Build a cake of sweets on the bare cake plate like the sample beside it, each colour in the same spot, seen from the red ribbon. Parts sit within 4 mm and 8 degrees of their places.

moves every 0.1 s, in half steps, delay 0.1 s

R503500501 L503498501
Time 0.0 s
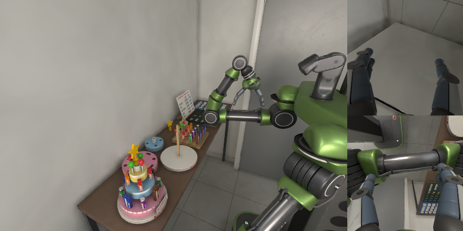C525 R602590466500600500406500534126t500425646i512574647m488574647e556614483 L462705276457588479586533462126t500575645i512426647m488426647e548674324

R503496501 L503494501
R503488501e500492500 L503486501e498488501
R504476502e500480500 L503474501e498476501
R504464502e501466502 L501460502e498460501
R504450502e501454502 L503448501e498450501
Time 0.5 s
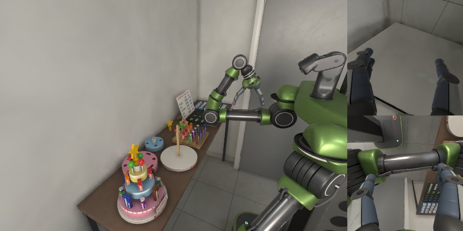C525 R602587466500600500406500534126t500425646i512574647m488574647e556611483 L462702276457588479586533462126t500575645i512426647m488426647e548671324

R504438502e500442500 L503436501e497442499
R503432501e500436500 L503430501e496438500
R503432501e500434500 L503428501e496438500
R503436501e500440500 L501434502e496438500
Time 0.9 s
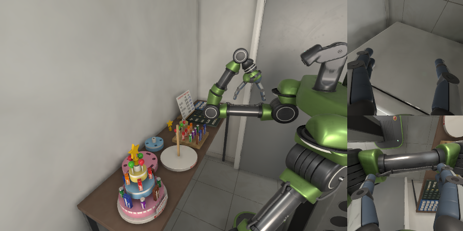C525 R602579466500600500406500534126t500425646i512574647m488574647e556601483 L462693276457588479586533462126t500575645i512426647m488426647e548662324

R503438501e500442500 L501436502e497440499
R504444502e500446500 L501440502e498442501
R504446502e500450500 L503444501e498444501
R504446502e500448500 L503442501e498444501
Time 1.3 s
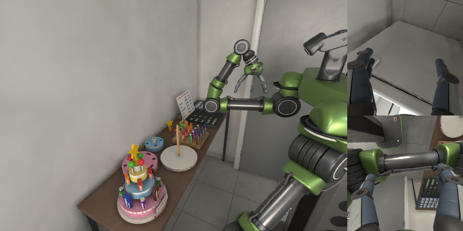C525 R602569466500600500406500534126t500425646i512574647m488574647e556592483 L462684276457588479586533462126t500575645i512426647m488426647e548653324

R503446501e500450500 L503444501e498444501
R503446501e500450500 L503444501e498444501
R503444501e500448500 L503442501e498442501
R503444501e500448500 L503442501e498442501
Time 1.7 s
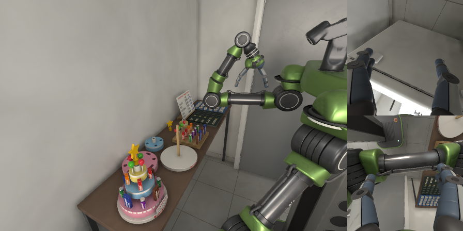C525 R602561466500600500406500534126t500425646i512574647m488574647e556583483 L462675276457588479586533462126t500575645i512426647m488426647e548645324

R504442502e500446500 L503440501e498442501
R504444502e500448500 L503442501e498442501
R504444502e500446500 L501440502e498442501
R504446502e500450500 L501444502e498442501
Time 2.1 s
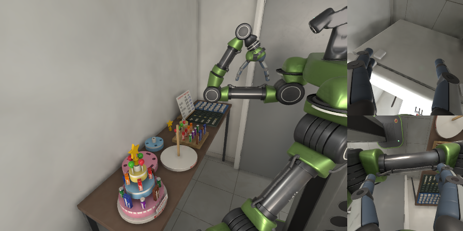C525 R602552466500600500406500534126t500425646i512574647m488574647e556575483 L462666276457588479586533462126t500575645i512426647m488426647e548636324

R503444501e500448500 L501442502e498442501
R503444501e500448500 L503442501e498442501
R504448500e500450500 L503444501e500442500
R505456501e502460499 L503452501e501444502
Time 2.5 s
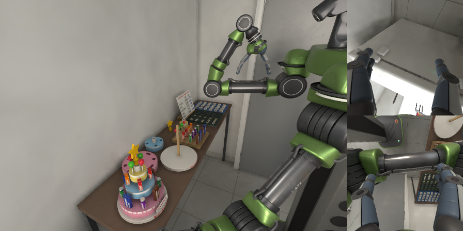C525 R602543466500600500406500534126t500425646i512574647m488574647e556566483 L462658276457588479586533462126t500575645i512426647m488426647e548627324

R505468501e502472499 L503466501e501456502
R504480502 L503480501
hold
hold
